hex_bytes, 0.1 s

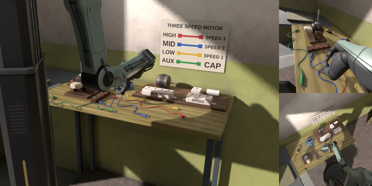R -100 471 1331, -33 94 -13, -37 0 93, 0, tips 23 47 129, 25 63 132, 8 55 76, -14 51 67. Base. Camera 1330, 1 33 94, 100 -2 0

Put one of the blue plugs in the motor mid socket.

7977D984B80D8077DBFFF800800800800800800800800800800800800800800800
